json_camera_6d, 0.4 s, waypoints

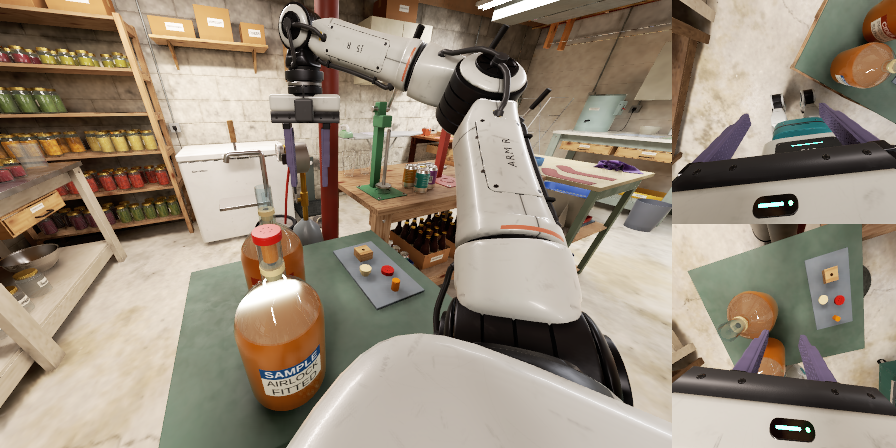R -59 -97 500, -1 88 47, 100 0 1, 56. L -225 75 19, 0 88 47, 51 -41 76, 128. Base. Head -59 28. Camera 497, 0 -88 -47
{"right": {"position": [-0.059, -0.097, 0.500], "rotation": [-0.012, -0.474, 0.880, 1.000, 0.000, 0.014], "gripper": 0.056}, "left": {"position": [-0.225, 0.075, 0.019], "rotation": [-0.861, -0.238, 0.449, 0.508, -0.406, 0.760], "gripper": 0.128}, "base": [0.000, 0.000, 0.000], "head": [-1.037, 0.488]}

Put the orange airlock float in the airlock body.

{"right": {"position": [0.068, -0.012, 0.554], "rotation": [-0.006, -0.471, 0.882, 1.000, -0.002, 0.005], "gripper": 0.056}, "left": {"position": [-0.225, 0.075, 0.019], "rotation": [-0.861, -0.239, 0.449, 0.508, -0.405, 0.760], "gripper": 0.128}, "base": [0.000, 0.000, 0.000], "head": [-1.036, 0.488]}
